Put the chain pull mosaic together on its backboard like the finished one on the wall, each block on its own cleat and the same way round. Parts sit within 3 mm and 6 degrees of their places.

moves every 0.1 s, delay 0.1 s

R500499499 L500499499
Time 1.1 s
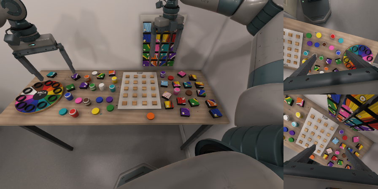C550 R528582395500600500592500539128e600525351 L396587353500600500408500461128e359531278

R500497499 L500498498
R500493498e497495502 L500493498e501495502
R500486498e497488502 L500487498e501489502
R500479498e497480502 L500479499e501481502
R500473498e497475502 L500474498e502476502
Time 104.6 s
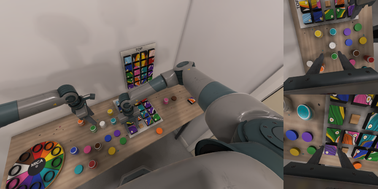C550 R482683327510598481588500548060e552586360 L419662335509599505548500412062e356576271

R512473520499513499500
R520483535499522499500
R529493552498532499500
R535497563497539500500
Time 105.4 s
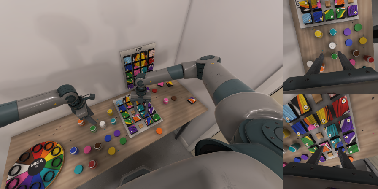C550 R497674356497597475599500488063e578579358 L419662335509599505548500412062e356576271

R538499571498544501500e530497490
R538499571498544502500e524499491
R539499570498544502500
R539499571499544502500
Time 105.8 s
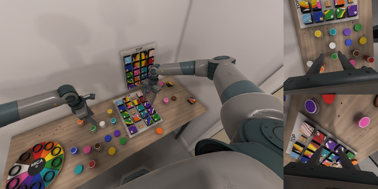C550 R510674381483596476580499439063e590577355 L419662335509599505548500412062e356576271

R539499570499544502500
R538499570500544502500
R538498571500544503500
R538499570501544503500
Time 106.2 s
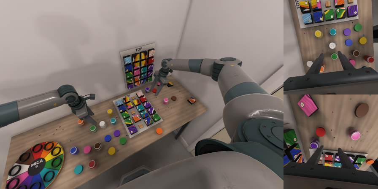C550 R524674406470595487538499407063e594578353 L419662335509599505548500412062e355576271

R537500570501543503500
R535502566501542502500
R529509556501535502500
R522516542502527501500
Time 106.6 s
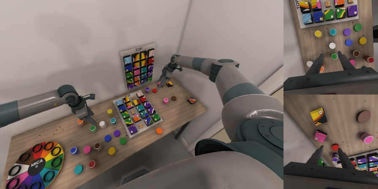C550 R537674430464593504487499401063e591580354 L419662335509599505548500412062e355576271

R512519524502516500500
R505516511502508499500
R500509502
hold
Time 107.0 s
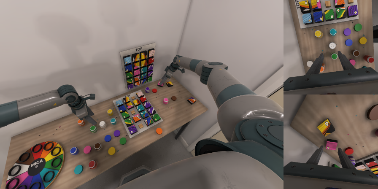C550 R543680442465593514462499407063e583585355 L419662334509599505548500412062e356576271

R499500498
R499499498500500500500
hold
hold
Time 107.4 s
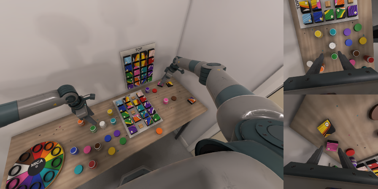C550 R543681442466593514462500408063e582586355 L419662335509599505548500412062e355576271

hold
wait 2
R499497497
R498497497
hold
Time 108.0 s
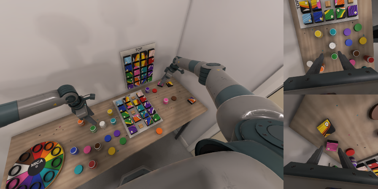C550 R543681442465593514462500408063e582586355 L419662335509599505548500412062e355576271

hold
hold
R499505496
R499512495
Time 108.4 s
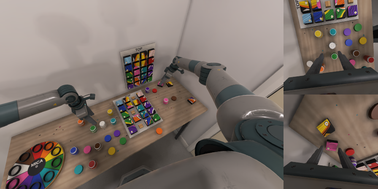C550 R543681442465593514462500408063e582585355 L419662335509599505548500412062e356576271

R499517495
R499515497
R499509497
R499504497501501500460
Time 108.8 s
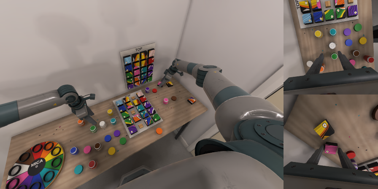C550 R542687441465593514462500408063e579589354 L419662335509599505548500412062e355576271

R500500498501501500460
R500498498500500500460
R500498498500500500490
R500497498500500500490
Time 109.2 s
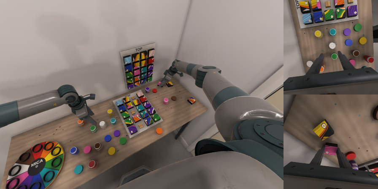C550 R542688441465593514462500408049e579590354 L419662335509599505548500412062e355576271

R500490498500500500490
R499479497
R494466491500498500500
R487459481500495500500
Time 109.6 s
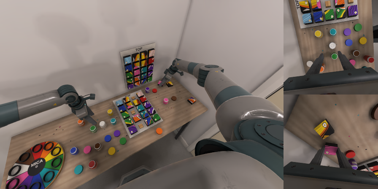C550 R543684441465593514461500408049e581588354 L419662334509599505548500412062e356576271

R474465465500489500500e533473496
R462477450500484500500e526480496
R452489438500480500500e518488496
R447495432499478500500e510493497
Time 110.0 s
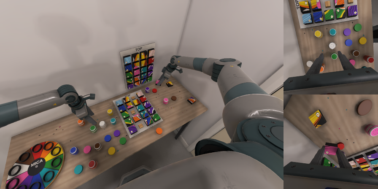C550 R533674430464593511474501403049e593578353 L419662335509599505548500412062e355576271

R445499430499477501500
R445499429499477501500
R445499429499477500500
R444499429499477500500
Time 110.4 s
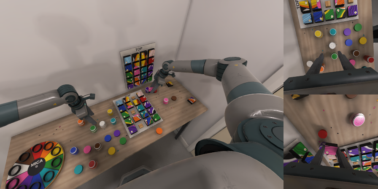C550 R515673406463593501500501400049e598576352 L419662335509599505548500412062e355576271

R444499430499477500500
R445499430500478500500e474504510
R445500431500478500500e469505511
R448501434500479501500e466507511
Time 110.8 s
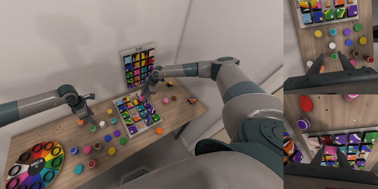C550 R496674382464593491527501404049e592577354 L419662335509599505548500412062e356576271

R457507443499482500500
R467511457499486500500
R481513473
R491511486500496501500
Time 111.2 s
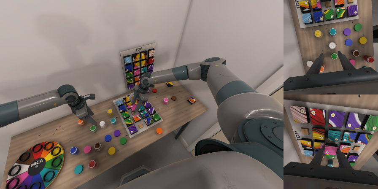C550 R482676364467593483546500411049e582580357 L419662335509599505548500412062e356576271

hold
hold
R500499500500500500500
hold
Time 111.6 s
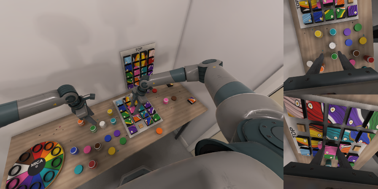C550 R480679362467593482548501412049e579582357 L419662335509599505548500412062e356576271

hold
R500499499
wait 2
R501500499
hold
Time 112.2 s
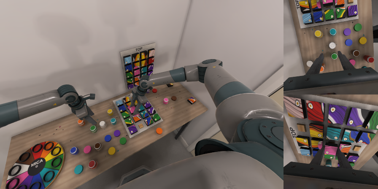C550 R480679362467593482548500412049e579582357 L419662335509599505548500412062e356576271

R501500500
hold
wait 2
R499505498
R499511498
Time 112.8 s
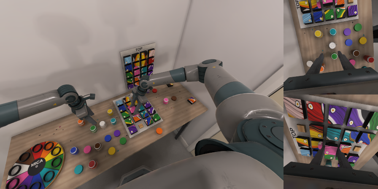C550 R481679362467593482548500412049e579582357 L419662335509599505548500412062e356576271

R499515498
R500514498
R500510499
R500506499500500500510
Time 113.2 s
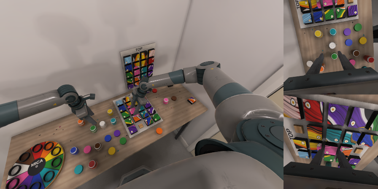C550 R480683362467593482548500412049e578585356 L419662335509599505548500412062e356576271

R500502499500499500504
R500499499
R500493499
R501484499
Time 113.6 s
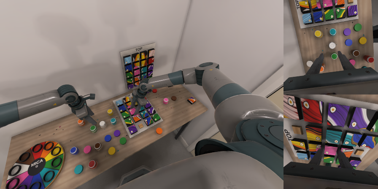C550 R480685362467593482549500413053e577586356 L419662335509599505548500412062e356576271

R503473500
R509467501501500499509
R523472505502500496500
R540483508503500493500e522479499
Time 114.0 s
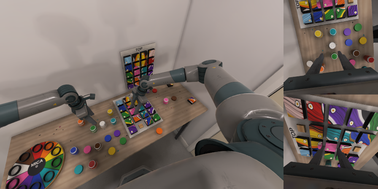C550 R481678363467593482549500413054e580582357 L419662335509599505548500412062e356576271

R557493513505499491500e528480496
R568497515506498489500e534481492
R575499517506498488500e537482489
R577499517507498488500e535482488
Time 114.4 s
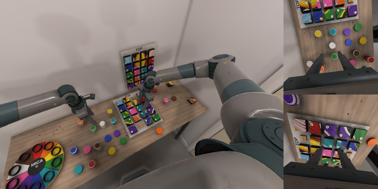C550 R498674367476596487549500413062e590575355 L419662335509599505548500412062e356576271

R577499517507499488500e535484486
R577499517507499488500
R577499518507499487500
R577499518507498487500
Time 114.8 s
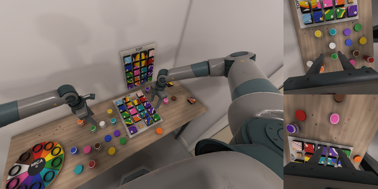C550 R525674373490599495551501414062e603569350 L419662335509599505548500412062e355576271

R577499518507498487500
R577499517507498488500e529489481
R577498517507499488500e526488482
R577498517507499488500
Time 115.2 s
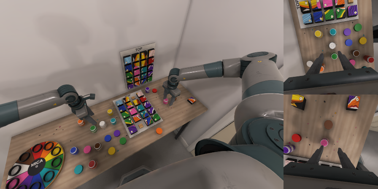C550 R551674380504600503553500415062e615565343 L419662335509599505548500412062e355576271

R576498518508499487500
R576499518508498487500
R576500518508499488500
R573502516507499489500
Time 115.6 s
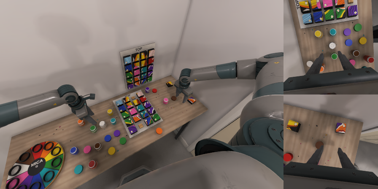C550 R578674387518598512554500416062e624562336 L419662335509599505548500412062e355576271

R561509513506499490500
R547516510505499492500
R528518506
R513515502
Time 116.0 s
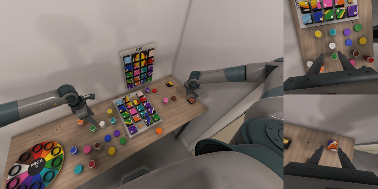C550 R600677392529594519555500417062e629563331 L419662335509599505548500412062e355576272

R503508500501500499500
hold
hold
hold
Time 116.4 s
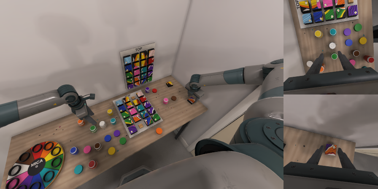C550 R604681393531593521555500417062e629565331 L419662335509599505548500412062e355576271

hold
hold
R498498499
hold
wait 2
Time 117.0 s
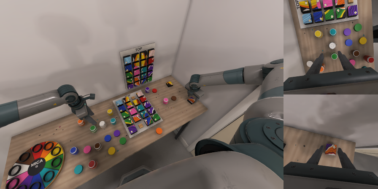C550 R603681393531593521555500417062e629565331 L419662335509599505548500412062e355576271

R499506498e494501506
R499514497
R500517497
R499516498
R500510499
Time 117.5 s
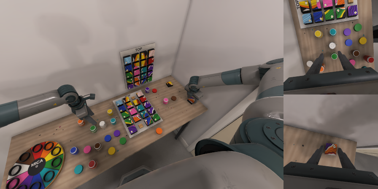C550 R603685393531593521555500417062e627566333 L419662335509599505548500412062e355576271

R500505498500500500460
R499500498501500500460
R499499499501500500460
R499498499500500500490
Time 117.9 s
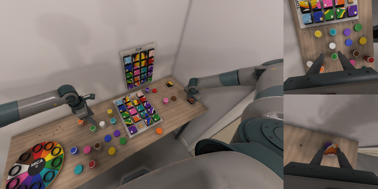C550 R603688393531593521555500417049e626567333 L419662335509599505548500412062e355576271

R500497499500499500490
R500490499500499500490
R499481498500501500500
R494467496500505500500
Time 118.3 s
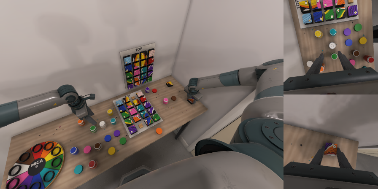C550 R604687393531593521556500417049e626567333 L419662335509599505548500412062e355576271

R487460492500511500500
R474466485500522500500
R462478478500532500500
R452489474500540500500e468506530
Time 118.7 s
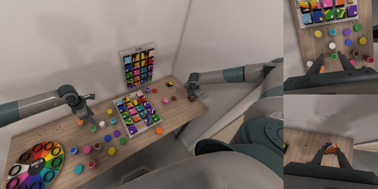C549 R600676391533593517546501411049e628563332 L419662335509599505548500412062e355576272

R446495471499545500500
R444498469499547500500
R443499468499549500500
R444499467500549500500
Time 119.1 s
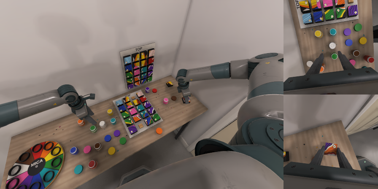C550 R582673381537593499496500400049e618566341 L419662335509599505548500412062e355576271

R444499468500549500500
R443498468500549500500
R443499468500549500500e477511512
R443499468500549500500e482509509
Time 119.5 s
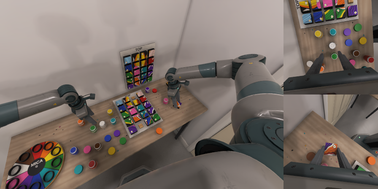C550 R563673370530593479441500419049e608571347 L419662335509599505548500412062e355576271

R443499468500548500500
R444499469500549501500
R444498469500549501500
R444498469500549501500
